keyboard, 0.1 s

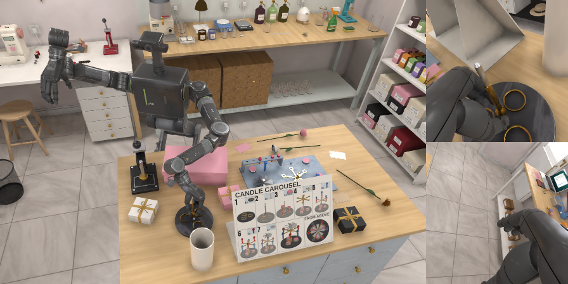R -612 732 1098, 0 100 0, -21 0 -98, 96, tips 15 -12 123, 21 106 124, 4 106 125, -13 107 122, -28 104 102. L -58 1124 792, -8 93 -37, -98 0 21, 4, tips 15 -33 124, 16 -58 126, 6 -45 63, -10 -42 56, -22 -42 51. Base. Camera 1186, 1 67 74, 100 -2 0

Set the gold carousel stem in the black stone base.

R> d1 L> f1 x4
